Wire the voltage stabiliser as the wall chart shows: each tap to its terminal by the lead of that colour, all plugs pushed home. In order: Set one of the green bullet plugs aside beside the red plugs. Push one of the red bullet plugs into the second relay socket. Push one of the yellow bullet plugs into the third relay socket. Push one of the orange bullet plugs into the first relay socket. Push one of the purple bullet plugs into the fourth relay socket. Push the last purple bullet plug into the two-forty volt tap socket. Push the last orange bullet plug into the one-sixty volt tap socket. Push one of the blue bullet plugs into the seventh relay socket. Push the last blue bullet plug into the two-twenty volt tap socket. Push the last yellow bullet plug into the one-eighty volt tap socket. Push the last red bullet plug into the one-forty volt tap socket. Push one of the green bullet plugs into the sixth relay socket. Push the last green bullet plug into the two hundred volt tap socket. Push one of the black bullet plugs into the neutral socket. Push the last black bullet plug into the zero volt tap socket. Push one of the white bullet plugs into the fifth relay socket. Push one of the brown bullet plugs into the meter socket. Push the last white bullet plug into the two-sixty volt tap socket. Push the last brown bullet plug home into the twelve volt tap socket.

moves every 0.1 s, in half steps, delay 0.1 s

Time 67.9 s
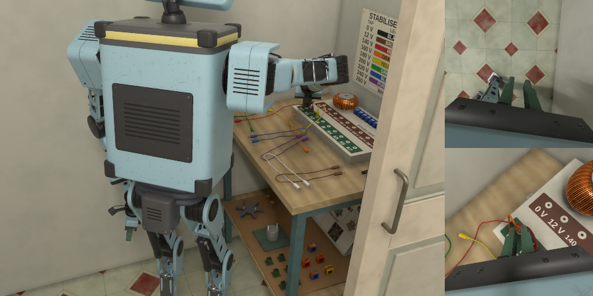C531 R591699673511582556598500481010e588622573 L396804571475596492484504599020e385681596

hold
hold
R498520500
R500514500
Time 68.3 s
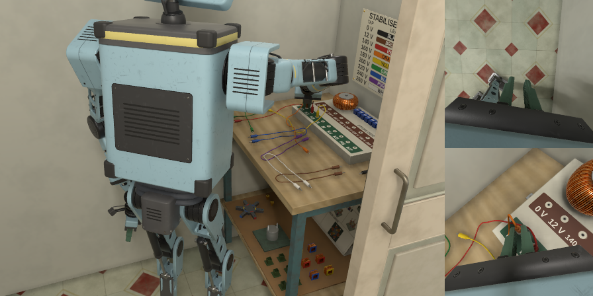C531 R591700673511581557598500481010e588623573 L396804571475596492484504599020e385681596

hold
hold
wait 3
R500506500
R500502500498500500510
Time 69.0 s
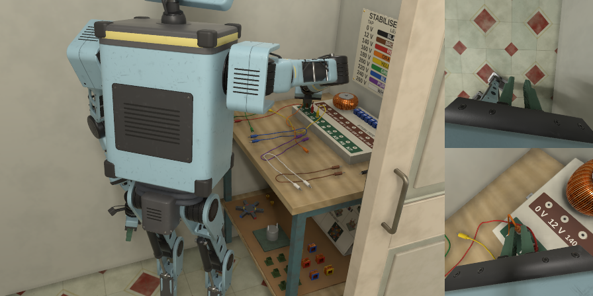C531 R591700673511582556598500481010e588623573 L396804571475596492484504599020e385681596

R500500500498500500509
hold
hold
hold
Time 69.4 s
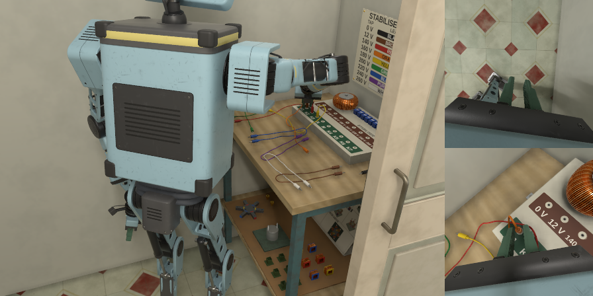C531 R591699673511582556598500481019e589622573 L396803571475596492484504599020e385681596

R499502498
R499502498500500502481
R499500498
hold
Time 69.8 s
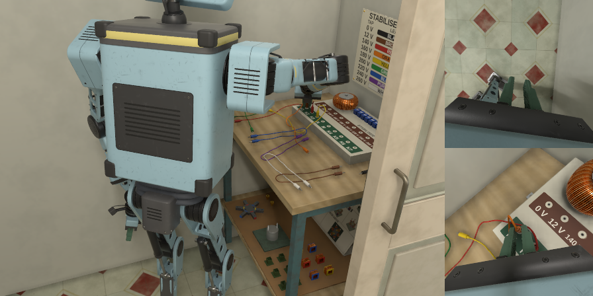C531 R590699673511582556598500481011e589622573 L396803571475596492484504599020e385681596

hold
hold
hold
hold
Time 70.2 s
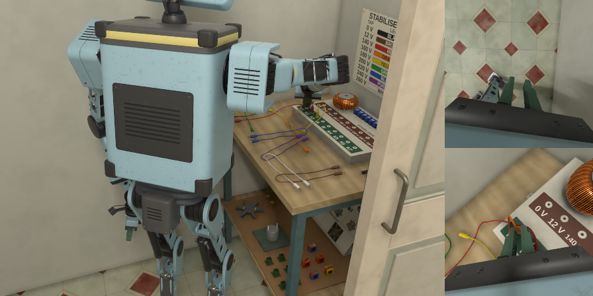C531 R590699673511582556598500481010e589622573 L396803571475596492484504599020e385681596

hold
R500508500
R500514500
R500522500
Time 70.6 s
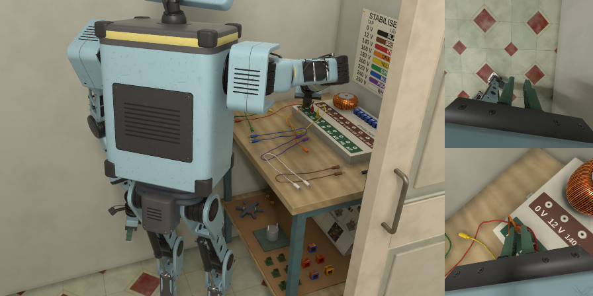C531 R591699673511582556598500481010e589622573 L396803571475597492484504599020e385681596

R498528500
R498528500498498500500
hold
R498512500
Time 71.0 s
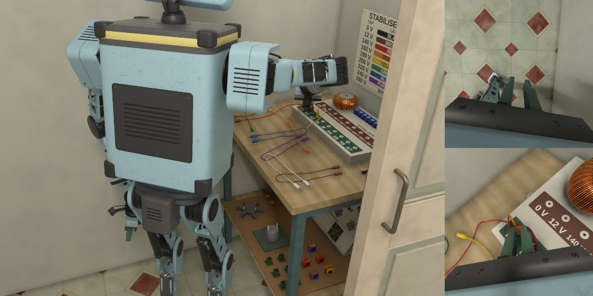C531 R591701673511581557598500481010e588623573 L396804571475596492484504599020e385681596

R498506500
hold
R498504500
hold
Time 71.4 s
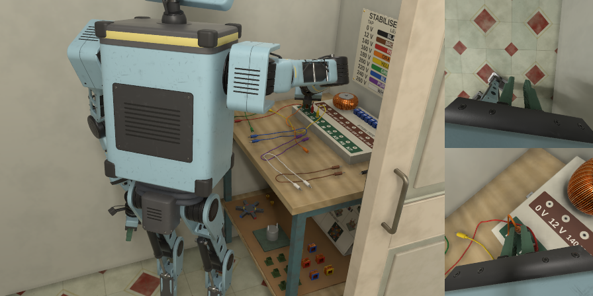C531 R591701673511582556598500481010e588623573 L396804571475596492484504599020e385681596

hold
hold
hold
hold
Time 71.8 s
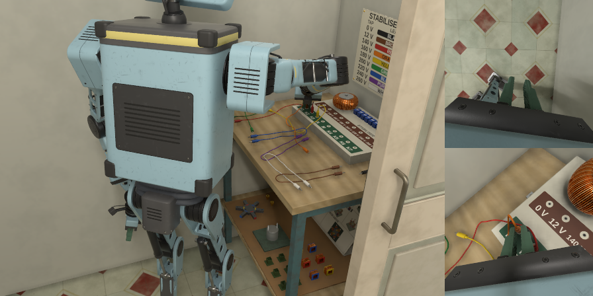C531 R591701673511582556598500481010e588623573 L396804571475596492484504599020e385681596

hold
hold
hold
hold
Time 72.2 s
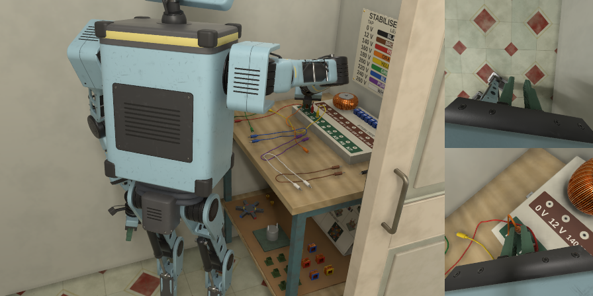C531 R591701673511582556598500481010e588623573 L396804571475596492484504599020e385681596

hold
hold
hold
hold
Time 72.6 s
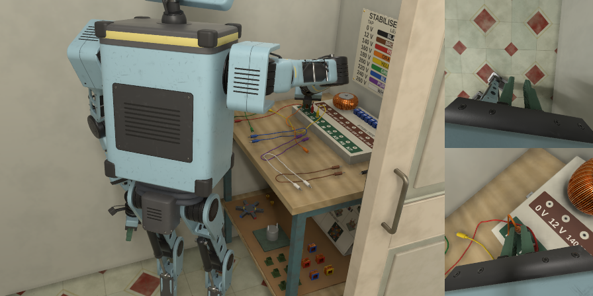C531 R591701673511582556598500481010e588623573 L396804571475596492484504599020e385681596

hold
hold
hold
hold
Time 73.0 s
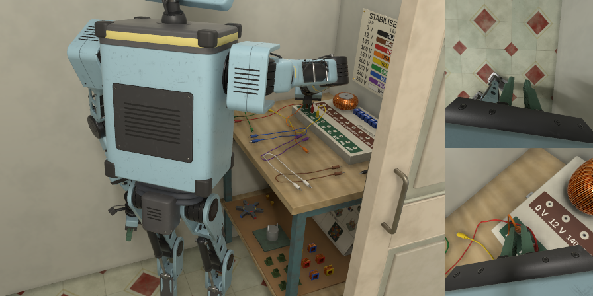C531 R591701673511582556598500481010e588623573 L396804571475596492484504599020e385681596

hold
hold
hold
hold
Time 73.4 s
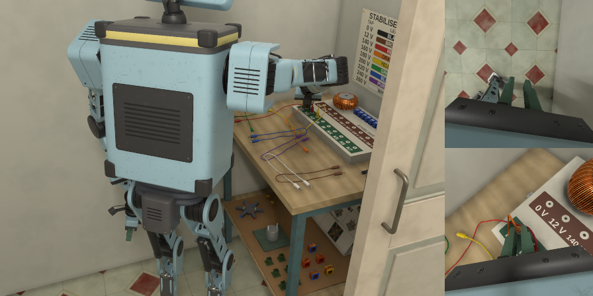C531 R591701673511582556598500481010e588623573 L396804571475596492484504599020e385681596

hold
hold
hold
hold
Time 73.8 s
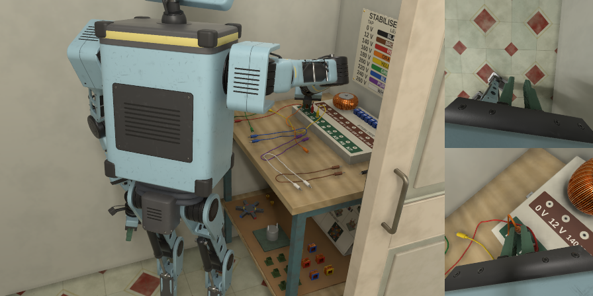C531 R591701673511582556598500481010e588623573 L396804571475596492484504599020e385681596

hold
hold
hold
hold
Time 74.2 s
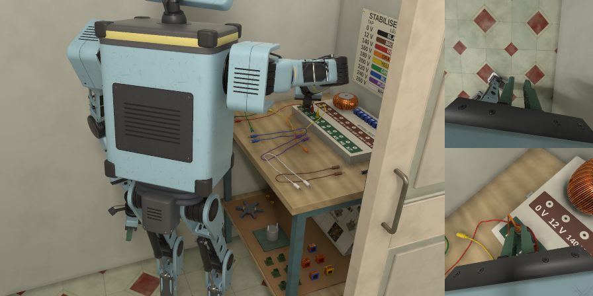C531 R591701673511582556598500481010e588623573 L396804571475596492484504599020e385681596

hold
hold
hold
hold
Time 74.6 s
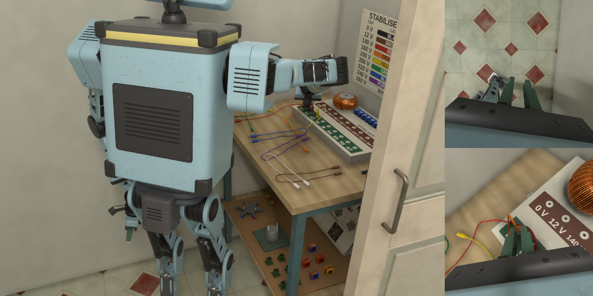C531 R591701673511582556598500481010e588623573 L396804571475596492484504599020e385681596

hold
hold
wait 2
R498504500498500500520
hold
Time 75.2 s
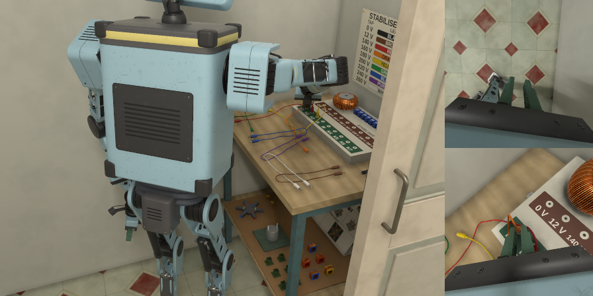C531 R591701673511582556598500481010e588623573 L396804571475596492484504599020e385681596

R498504500500500502500
hold
R502502499500500500500
R503496497
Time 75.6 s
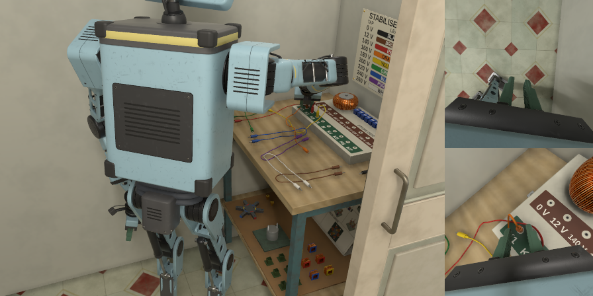C531 R590701673510582556598500481030e588623573 L396804571475596492484504599020e385681596

R501486494
R499468487
R497452479
R496442474500502500500
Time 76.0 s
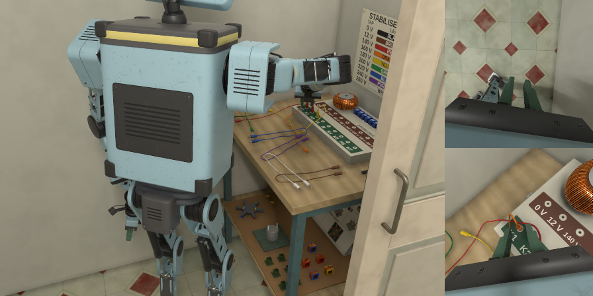C531 R590696671511582556598500481030e590621572 L396804571475596492484504599020e385681596

R497442472498506501506e523458475
R495448470491520502500
R496458468486540505510
R496470466482558508500
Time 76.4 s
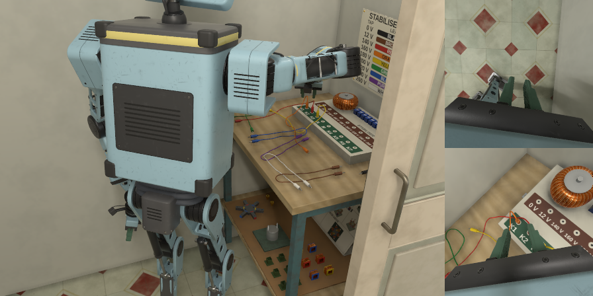C531 R589685665516584551596500471043e595613566 L396804571475596492484504599020e385681596

R497478464478572513506
R493482461477580517500
R491486461478582521500
R489492460482584524500
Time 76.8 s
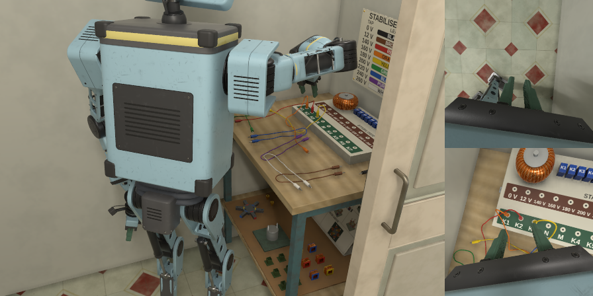C531 R588680657527593526567501426050e593609570 L396804571475596492484504599020e385681596

R487494462485584525500
R485498463491582529500
R486502466495580530503e505502495
R486504467499580529500
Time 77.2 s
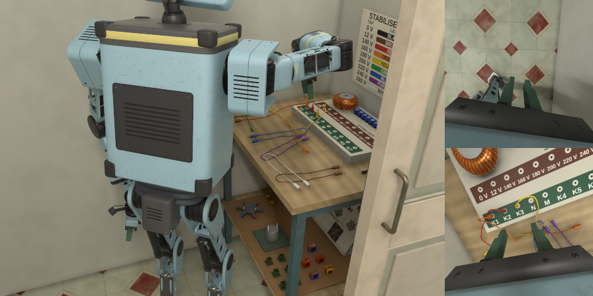C531 R585679649515599503512501401050e590609574 L396804571475596492484504599020e385681596

R485502471503582528500
R485500471510582527500
R486500474514580526500
R487500476516580525500
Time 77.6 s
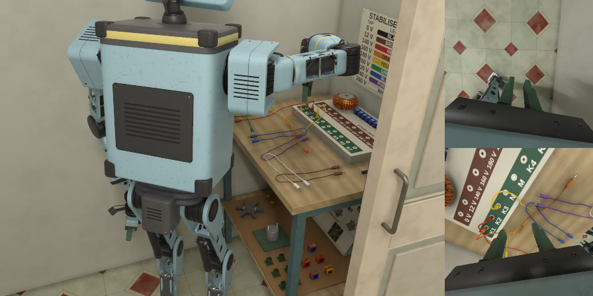C531 R582679642496600503453501412053e595611568 L396804571475596492484504599020e384681597

R489500479519582521500
R491498479522582518500
R491500477525580515500e527498424
R495498480528578511500
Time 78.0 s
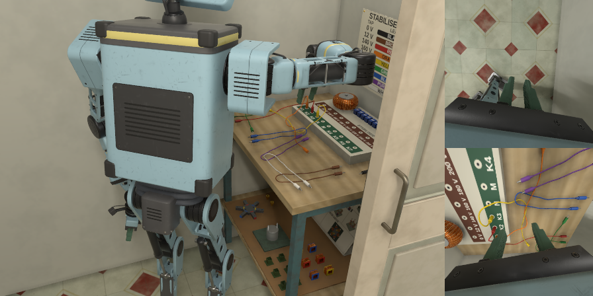C531 R580678637489596524411501454053e602613553 L396804571475596492484504599020e384681597

R496498483527574507500
R498498483526572504500
R501498482525570500500
R501500480524568496500
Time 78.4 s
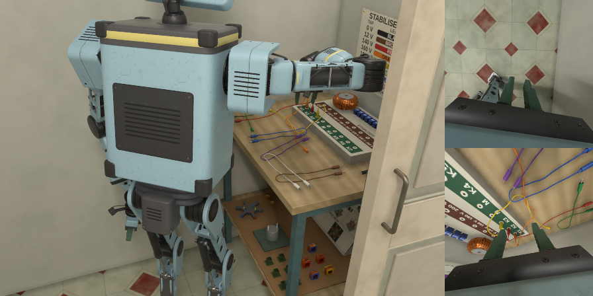C531 R580678633504589545400500508053e605613540 L396804571475596492484504599020e384681597

R502510476525570492500
R504520474525574490500
R505532472524576485500
R505544470523580483500
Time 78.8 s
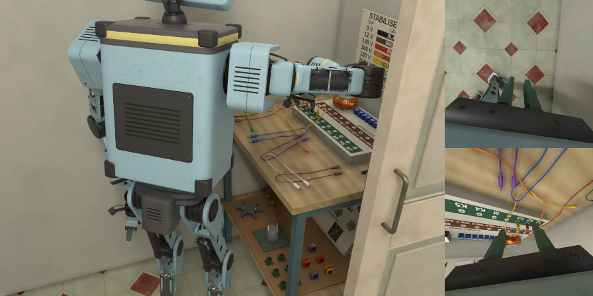C531 R580681628535579550418500557053e605618539 L396804571475596492484504599020e384681597

R504554468519580480500
R503558464514576477500e454556585
R500558469509562480500e454532583
R501554480506544483500e460516570
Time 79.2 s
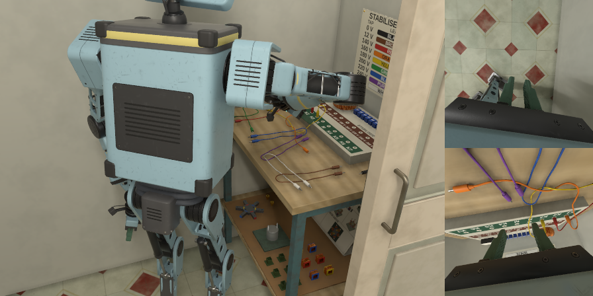C531 R581693621569566530461500592053e598631553 L396803571475596492484504599020e384681597

R501548486502524490500e472510547
R501534494499510496500e485504525
R500518498e493500511
R500508500e499500504
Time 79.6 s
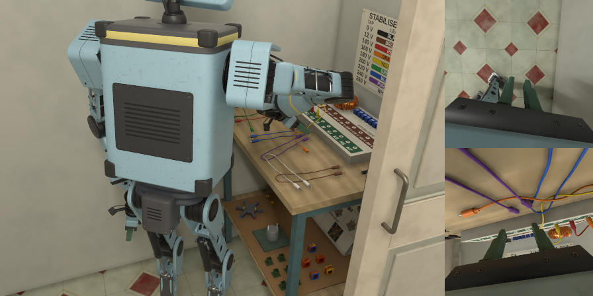C531 R581701618577561519476500597053e592633564 L396804571475596492484504599020e385681596

R500502500
hold
hold
hold
